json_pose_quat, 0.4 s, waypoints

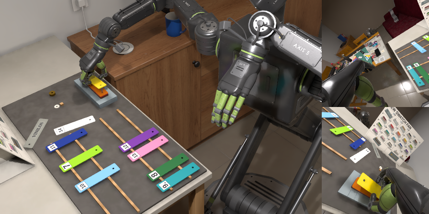R 293 -579 911, -2 -3 -100, 97 -23 -1, 19, tips 17 23 107, 17 69 108, 6 45 63, -10 42 56, -22 41 51. L 365 92 1192, 0 0 -100, -100 0 0, 96, tips 15 12 123, 21 -106 124, 4 -106 125, -13 -107 122, -28 -104 102. Base. Camera 1088 570 1945, -53 -54 -65, -67 74 -6
{"right": {"position": [0.293, -0.579, 0.911], "rotation": [0.004, 0.786, 0.618, -0.016], "gripper": 0.019, "thumb": [0.017, 0.023, 0.107], "index": [0.017, 0.069, 0.108], "middle": [0.006, 0.045, 0.063], "ring": [-0.010, 0.042, 0.056], "little": [-0.022, 0.041, 0.051]}, "left": {"position": [0.365, 0.092, 1.192], "rotation": [0.000, -0.707, 0.707, 0.001], "gripper": 0.096, "thumb": [0.015, 0.012, 0.123], "index": [0.021, -0.106, 0.124], "middle": [0.004, -0.106, 0.125], "ring": [-0.013, -0.107, 0.122], "little": [-0.028, -0.104, 0.102]}, "base": [0.000, 0.000, 0.000]}

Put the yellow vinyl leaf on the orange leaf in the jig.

{"right": {"position": [0.293, -0.579, 0.891], "gripper": 0.004, "thumb": [0.017, 0.028, 0.104], "index": [0.018, 0.061, 0.106], "ring": [-0.010, 0.043, 0.056], "little": [-0.021, 0.041, 0.052]}, "left": {"position": [0.364, 0.092, 1.192], "rotation": [0.000, -0.708, 0.707, 0.000]}}
